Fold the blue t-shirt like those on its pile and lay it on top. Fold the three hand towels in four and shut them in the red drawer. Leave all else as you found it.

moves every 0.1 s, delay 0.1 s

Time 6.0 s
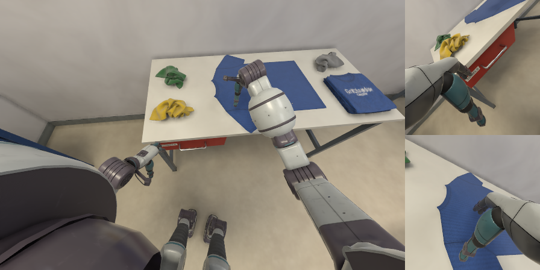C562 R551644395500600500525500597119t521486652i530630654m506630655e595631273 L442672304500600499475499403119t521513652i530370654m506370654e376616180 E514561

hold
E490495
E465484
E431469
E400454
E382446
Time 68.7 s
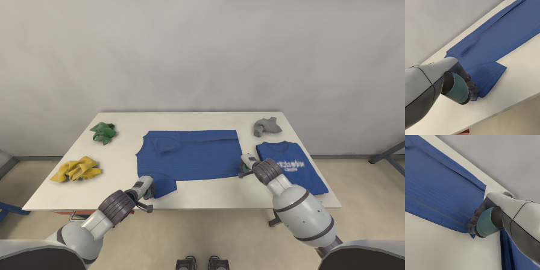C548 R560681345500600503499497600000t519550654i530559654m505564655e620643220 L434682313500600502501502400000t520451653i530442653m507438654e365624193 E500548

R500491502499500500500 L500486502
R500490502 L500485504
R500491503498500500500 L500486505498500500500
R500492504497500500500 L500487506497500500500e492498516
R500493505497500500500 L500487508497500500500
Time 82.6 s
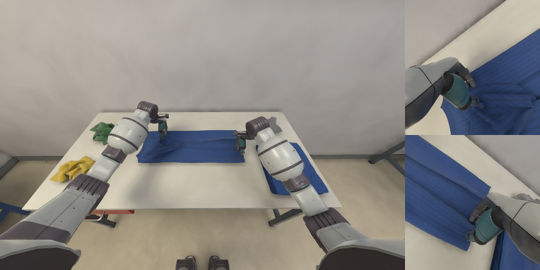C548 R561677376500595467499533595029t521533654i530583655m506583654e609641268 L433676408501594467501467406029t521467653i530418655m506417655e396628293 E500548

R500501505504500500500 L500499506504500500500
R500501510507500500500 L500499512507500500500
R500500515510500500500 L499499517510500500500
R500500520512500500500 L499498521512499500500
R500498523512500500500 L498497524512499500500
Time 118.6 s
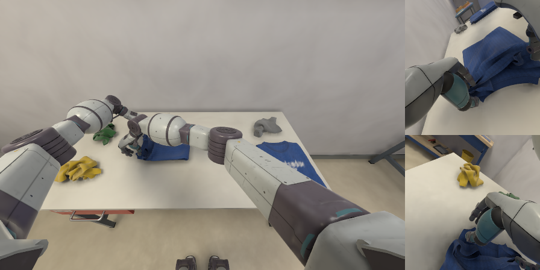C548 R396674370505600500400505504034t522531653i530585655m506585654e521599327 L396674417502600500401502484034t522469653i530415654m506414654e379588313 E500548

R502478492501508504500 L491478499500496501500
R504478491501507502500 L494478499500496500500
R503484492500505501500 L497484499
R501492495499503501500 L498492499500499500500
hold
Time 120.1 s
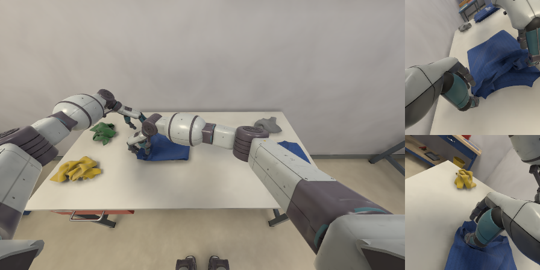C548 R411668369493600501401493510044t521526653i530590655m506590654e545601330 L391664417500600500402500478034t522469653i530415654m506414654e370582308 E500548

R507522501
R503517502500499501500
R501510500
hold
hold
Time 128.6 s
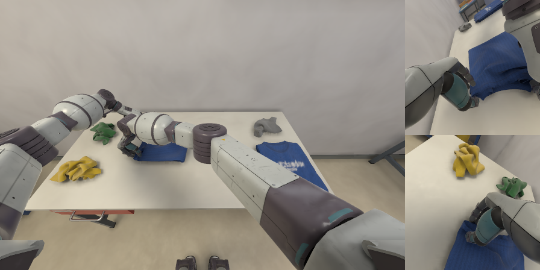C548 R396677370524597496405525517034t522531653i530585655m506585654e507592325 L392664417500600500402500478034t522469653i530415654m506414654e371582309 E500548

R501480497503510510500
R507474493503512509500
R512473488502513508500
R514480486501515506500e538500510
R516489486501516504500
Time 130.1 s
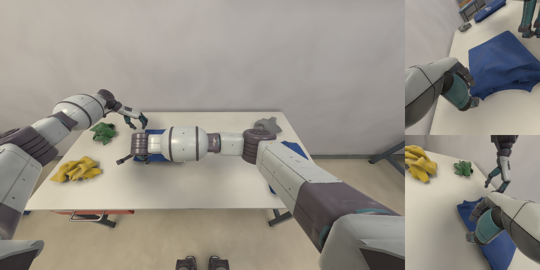C548 R424662352501600498447502585034t522531653i530585655m506585654e553604329 L391664417500600500402500478034t522469653i530415654m506414654e370582308 E500548

R539500485500516498500e523510493
R541501484500516498500e524509492
R543500484500516499500e526510490
R545501483500517499500e527511489
R548501483500517498500e528511488
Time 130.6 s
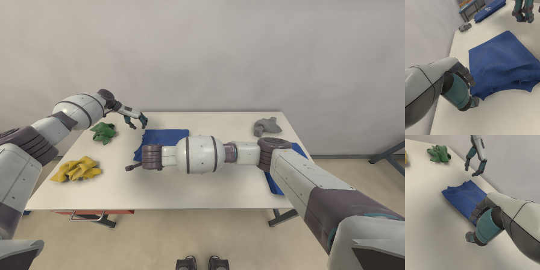C548 R446661344499600499475501597034t522531653i530585655m506585654e568610324 L391664417500600500402500478034t522469653i530415654m506414654e370582308 E500548

R548501483500516498500e528510486
R540500486501513498500e524507488
R530501489500509498500e517505491
R516502494499505498500
hold
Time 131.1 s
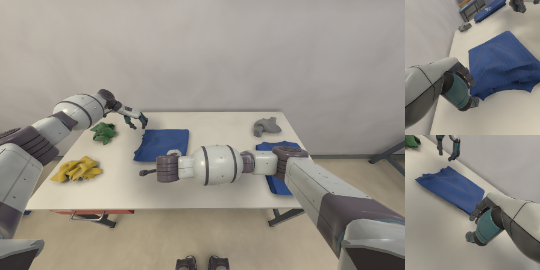C548 R467661336499600500499500600034t522531653i530585655m506585654e582615318 L391664417500600500402500478034t522469653i530415654m506414654e370582309 E500548

hold
hold
hold
hold
B500501499
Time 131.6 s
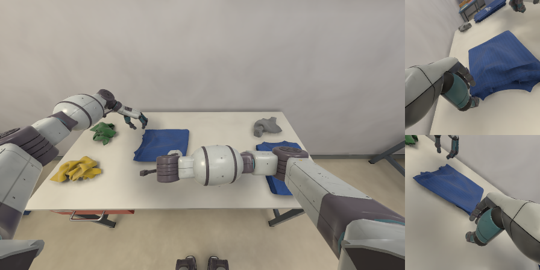C548 R467661336500600500499500600034t522531653i530585655m506585654e582615317 L391664417500600500402500478034t522469653i530415654m506414654e370582309 E500548

B499504497
B498509494
B497513490
B497518486
B496522484
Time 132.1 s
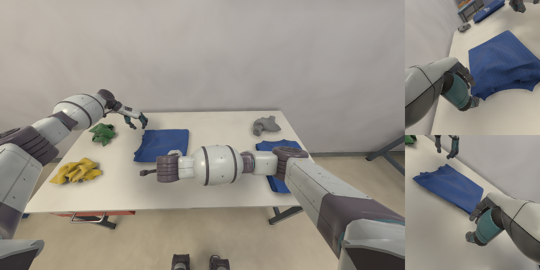C548 R467661336500600499499501600034t522531653i530585655m506585654e582615318 L391664417500600500402500478034t522469653i530415654m506414654e371582308 E500548

B495525481
B495528478
R500500500 B495531476
B494534475
B493536473
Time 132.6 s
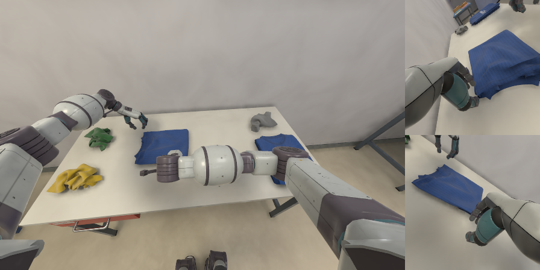C548 R467661336500600499499501600034t522531653i530585655m506585654e583615319 L391664417500600500402500478034t522469653i530415654m506414654e371582308 E500548

B493537472
B494538471
B494538471
B493538471
B493537472
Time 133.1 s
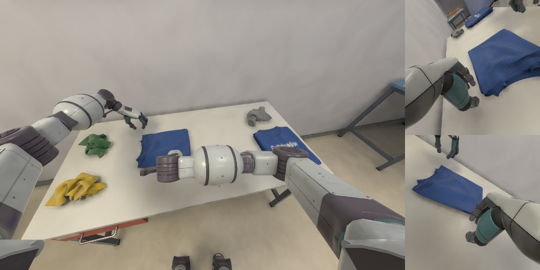C548 R467661336501600499499501600034t522531653i530585655m506585654e583615319 L391664417500600500402500478034t522469653i530415654m506414654e372582308 E500548

B494535472
B494533474
B494532476
B495529478
B496525480
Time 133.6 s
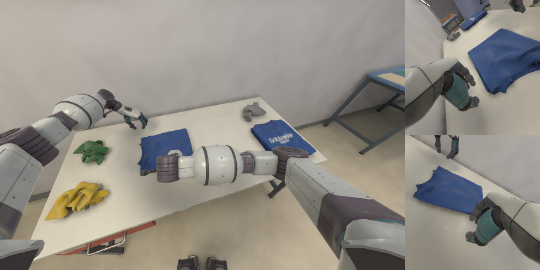C548 R467661336501600499499501600034t522531653i530585655m506585654e583615318 L391664417500600500402500478034t522469653i530415654m506414654e371582308 E500548

B496521484
B496518487
B497514490
B498509493
B499504496
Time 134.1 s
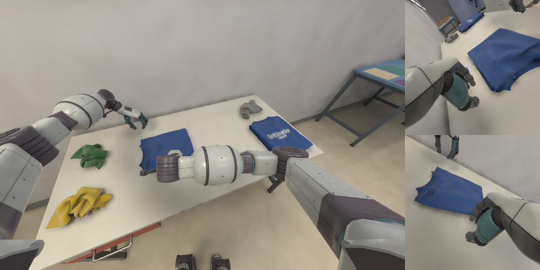C548 R467661336501600500499500600034t522531653i530585655m506585654e583615318 L392664417500600500402500478034t522469653i530415654m506414654e371582309 E500548

hold
hold
hold
hold
hold
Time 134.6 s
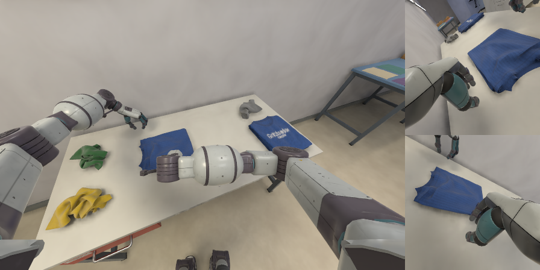C548 R467661336501600499499501600034t522531653i530585655m506585654e582615317 L391664417500600500402500478034t522469653i530415654m506414654e370582309 E500548

R502501505500503500500t500498500i500502500m500502500 L509501501t500503500i500497500m500497500
R505502511500507500500t500497500i500504500m500504500 L520501502500499500500i500496500
R507504517499511500500t500497500 L533502502500498501500t500503500
R509505521499513501500i500502500 L540503502500497501500
R509505523499514501500e497503498 L543504502500498501500e504502503
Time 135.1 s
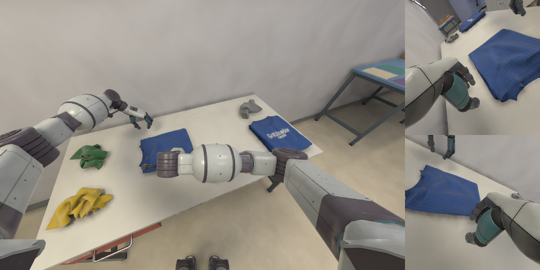C548 R469663342500600498511502599040t521528653i530589655m506589654e582617317 L402665418499600500403499476040t521472653i530411654m506412654e371583308 E500548

R510505523499515500500e495502500 L543504503500498501500e506500506
R509505523500515500500 L544503504500497501500
R510506523500515500500 L544504503499497500500
R510505523500514500500 L543503503500498500500
R509504523500514500500 L543502503500498501500e511501509
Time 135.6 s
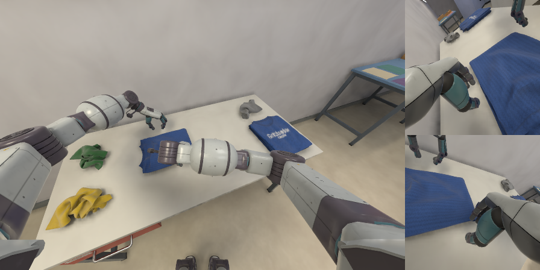C548 R475666354498600497538504592041t521528653i530589655m506589654e579619315 L425667419497600498404497471041t521473653i530411654m506411654e375584311 E500548

R509505523499515500500 L544504502500498501500e513500510
R509505523499515500500 L544504503500497501500e514501510
R509505523500514500500 L544502504500497500500e516502511
R509506522500514500500 L543504503500498500500e517503511
R510505523500515501500 L543504503500498501500e519503511
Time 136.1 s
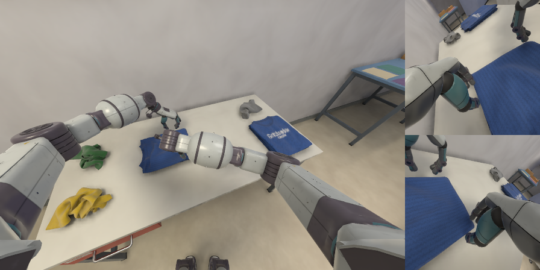C548 R479668367497600495562506579041t521528653i530589655m506589654e575621315 L449669421495600498406494467041t521473653i530411654m506411654e382585317 E500548

R509505523500514501500 L542503503500498501500e519502511
R508504518500512500500 L535503502500498501500e516501509
R505503512500508499500 L525502501e512501506
R502500507500504500500 L512499501501499500500e505500503
R500500502
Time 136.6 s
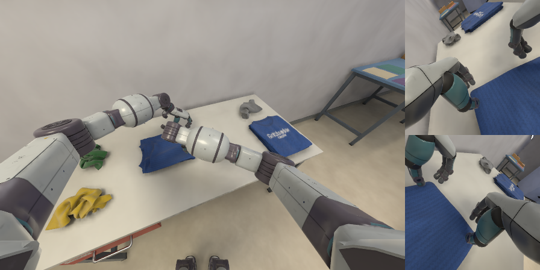C548 R483670376495600495577507564041t521528653i530589655m506589654e570622315 L466670422493600497407493464041t521473653i530411654m506411654e391586322 E500548

hold
hold
hold
hold
R501501501 L501501500
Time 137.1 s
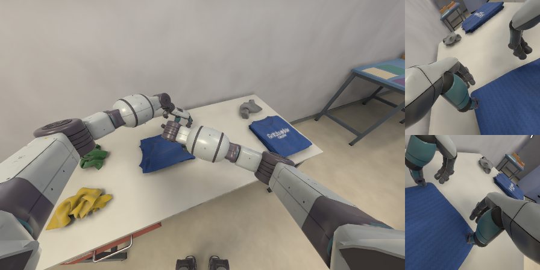C548 R483670376494600495577507564041t521528653i530589655m506589654e570622315 L467670422493600498407493464041t521473653i530411654m506411654e392586323 E500548

hold
L501500501
hold
hold
hold
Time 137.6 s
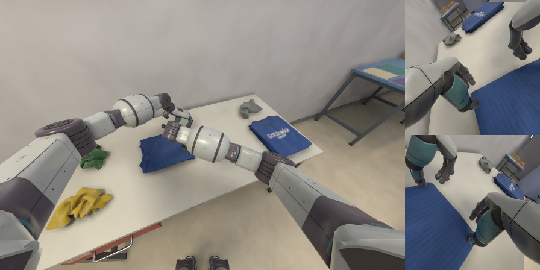C548 R483670377494600495577507564041t521528653i530589655m506589654e570622315 L467670422493600498407493464041t521473653i530411654m506411654e392586323 E500548

R501502500t500501500i500499500 L500502500t500497500i500502500m500503500
R501504500501501499500t500505499i500496499m500498499 L500505500i500501500m500501500
R502507501t500502500i500498500m500499500 L501508501500500499500t501488498i500506499m500503499
R502509501501502499500t500502500i500498500 L502508501t500499500i500501500m500501500
R502510501t501508499i500495499m500498500 L502509501t500496500i500502500m500502500
R502509500501501499500t500499500i500499500m500499500e500500500 L502509502t500491498i500506499m500504499
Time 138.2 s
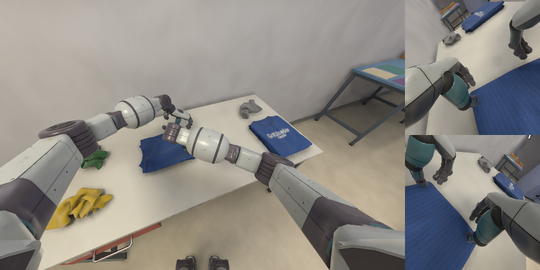C548 R484673377496600497578506562036t521530653i530586655m506588654e570623314 L467673423494600498407494464030t522465652i530415654m506414654e394588323 E500548

R502507500501501499500i500501500m500499500 L502508501500500499500t500503500i500500501m500500501
R502505501 L502505501i500498501m500499501
R501503500500501500500 L500503500t499508502
R500501500 Lm500499500
L499500500
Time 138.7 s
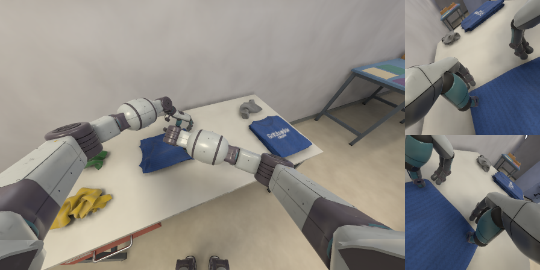C548 R485677377497600497579504561036t521530653i530586654m506587654e570623314 L468677423495600498407495464033t522468653i530415655m506415655e396590323 E500548

hold
hold
hold
R500503500 L500504500
R500506500 L500507500
R500508500 L500510500
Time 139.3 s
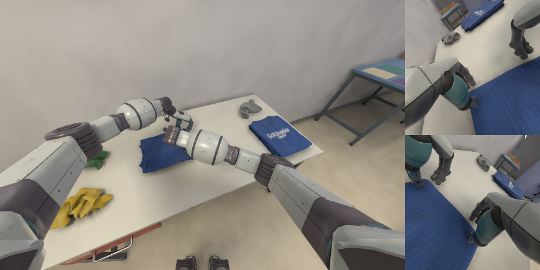C548 R485677377497600498579504561036t521530653i530586654m506587654e569623314 L468677423495600498407495464035t521469654i530414655m506414655e396591323 E500548

R500507500 L500509501
R500508500 L500509500
R500509500 L500509499
R500506500
Lt501501500
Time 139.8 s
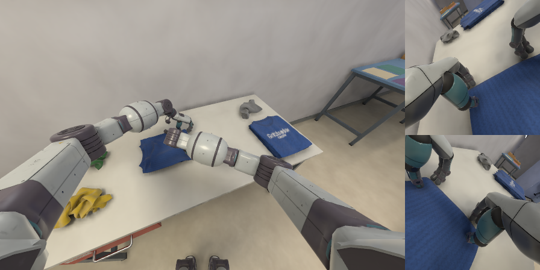C548 R485681378497600498579504561036t521529653i530586654m506587654e569625313 L468681424495600498407495464034t521469653i530414655m506414655e398593323 E500548

Rt500500501
Rt500500501 L500505501t502501500
hold
Rt500501500i500499500m500498500 Lt502498500i500503500m500503500
R499504499t500504500i500496500m500495500 L498505499t501496500i500506500m500506500
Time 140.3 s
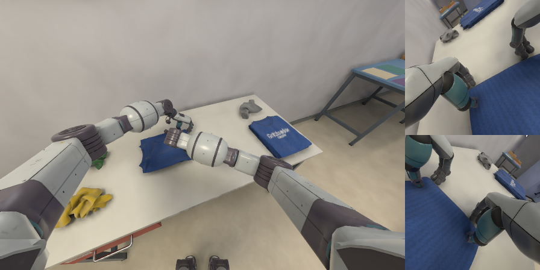C548 R485681378496600497579505560035t521530653i530586654m506587654e569625313 L468681424494600498407494464035t520469653i530414655m506414655e398593324 E500548

R497504498t500505500 L496504499i500506500
R495504498i500496500m500495500 L494504498t501496501i500506500m500506500
R495504498t499503500i500496500m500495500 L494505498t501497501i500506500m500506500
R496504498t500502500i500496500m500495500 L494505498t501497501i500507500m500506500
R496504497t500501501i500495500m500495500 L494505498t501496500i500507499m500506499
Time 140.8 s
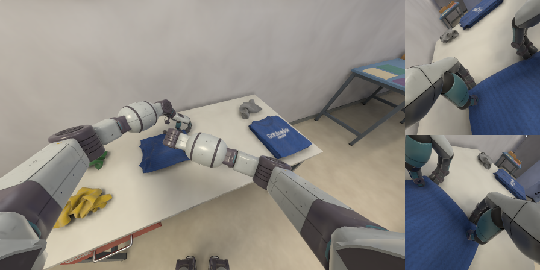C548 R483681376496600497579505560023t521537653i530581655m506580654e567625313 L466681423495600498407494464021t520464653i530422655m506422655e396593323 E500548

Rt500501501i500495500m500495500 L495505499t502496500i500507499m500506499e496499498
Rt500501501i500495500m500495500 Lt502497501i500507500m500506500
Rt499501501i500494500m500495500 Lt502497501i500506500
Rt499502501i500494500m500494500 Lt501495500i500507499m500506499
Rt499503500i500493499m500494499 Lt501499500i500503499m500507499
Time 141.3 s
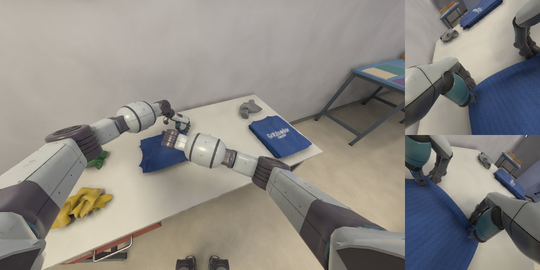C548 R482681376496600498580505560012t522542653i530576655m506573655e567626313 L465681423495600498407494464009t520459654i530429656m506429656e395592322 E500548

Rt499504500i500493499m500493499 Lm500507499
Rt499500500i500493500m500494500 Lt502488497i500509497m501504498
Rm500494500 Lt504474491i499518493m501508495
Ri500492499m500493499 Lt505462485i499526489m501511493
Rt500509498i499492497m501496498 Lt506461483i499525488m501513493
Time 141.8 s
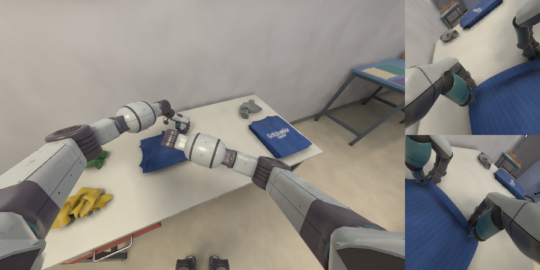C548 R482681376496600498580505560005t522542654i530569656m505566656e567626313 L465681423495600498407494464005t520458654i530433655m506432655e395592322 E500548

R499505500t502524492i499483493m501492495 Li500524489
Rt504536485i499476488m501488493
Rt504538484i499474488m501487493
Rt504537484
hold
hold
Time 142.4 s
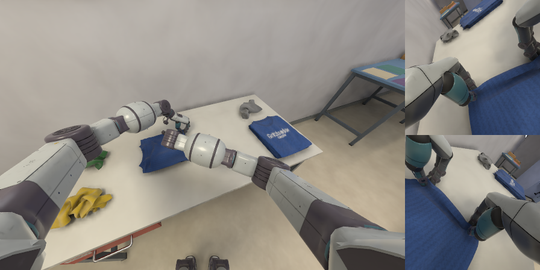C548 R482681376496600498580504560000t522545653i529566655m506565655e567626313 L465681422495600498407494463002t520456653i529434655m506432655e395592322 E500548

R500502500t504537484m501486493 L498502501500500499500
R500497500500500499500 L498498500501500498500
R499492500501500498500e499494505 L498492500501500498500
R497487499 L497487499501500497500
R497484499501499498500i500473488 L496484499
R497485497e498492506 L496487497
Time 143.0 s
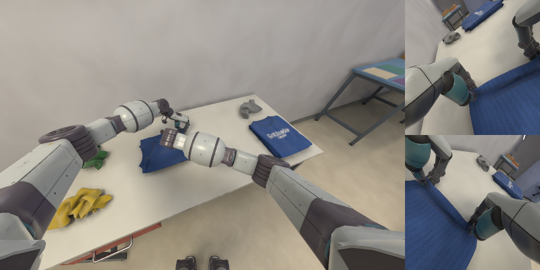C548 R482677375498600499580502560000t522545653i529566655m507565656e567624314 L465677422498600500407498463002t520456653i529434655m507432655e392591320 E500548

R495486497500500499500e500481516 L496486498500500499500
R495486498t504538483m500485492e501471523 L495486498
R494487497e500470523 L493488497
R492487497e498472520 L493487497500500499500
R493489497499500499500e496478515 L493489497
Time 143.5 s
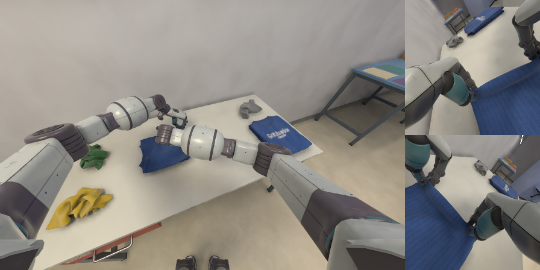C548 R480669374499600500579500561000t522545653i529566655m504564655e567613322 L462669421499600500407499463002t520456653i529434655m507432655e386588318 E500548

R495492497i499473487e496485510 L495493497
R498497498e499493505
Re500498502 L499501500
hold
R500501500500500500500
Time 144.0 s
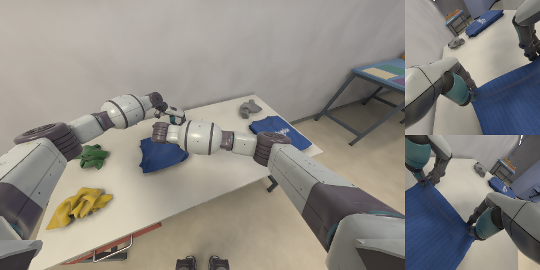C548 R477665373500600500579500561000t523545653i531565655m504563655e565606327 L460665420500600500407500463002t520456653i529434655m507432655e383586317 E500548

hold
hold
R499501499
R499502498 L499502499
hold
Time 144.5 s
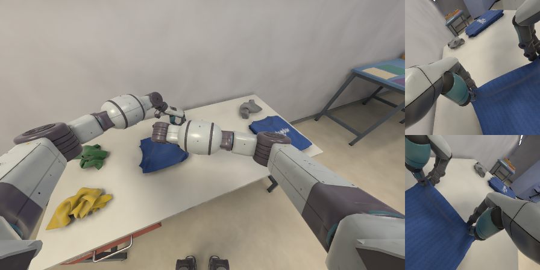C548 R477665373500600500579500561000t523545653i531565655m504563655e565606327 L460665420500600500407500463002t520456653i529434655m507432655e383586317 E500548

R499501499
hold
hold
hold
R496494498e497486508 L496494498500500499500
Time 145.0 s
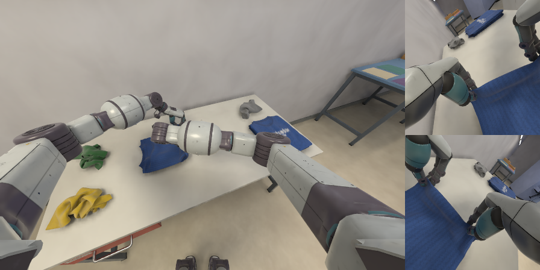C548 R477665373500600500579500561000t523545653i531565655m504563655e565606327 L459665420500600500407500463002t520456653i529434655m507432655e383586317 E500548

R491486496500500499500e493472516 L490486496
R484475494501500499500e485458522 L483476494501500498500
R479472491500500498500e479453524 L480474491
R478468491500500497500e475450522 L478470491500500497500
R478468491500500497500e473452518 L478468492500500497500
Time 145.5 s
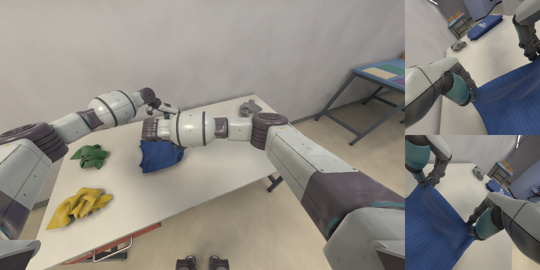C548 R470654370503600502579497561000t523545653i531565655m504563655e559590336 L452655417502600501407502463002t520456653i529434655m507432655e376582313 E500548

R478467492500500498500e473453514 L478467492501501497500
R478468491500500498500e472455511 L479468491
R478468491500500497500e471457508 L479468492500500498500
R478468491500500497500e471458505 L478468491500500497500
R476468491500500498500e470460502 L477469491501500497500
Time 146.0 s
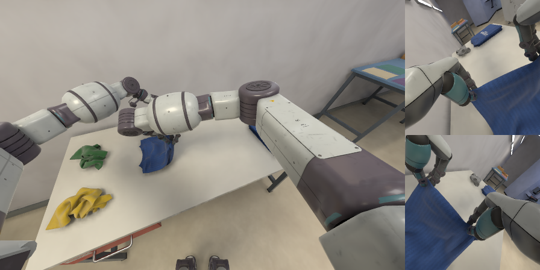C548 R458637365507600503579492561000t523545653i532565655m504563655e544565343 L441637412506600503407507464002t520456653i529434655m507432655e364575305 E500548

R476468491500500498500e470461500 L477468492501500497500
R477468491500500497500e470461498 L478468492500500497500
R478468491500500497500e471462496 L479468491500500497500
R480467492501500497500e474462494 L479466492501500497500
R483465493501499497500e477461493 L481465493501500497500
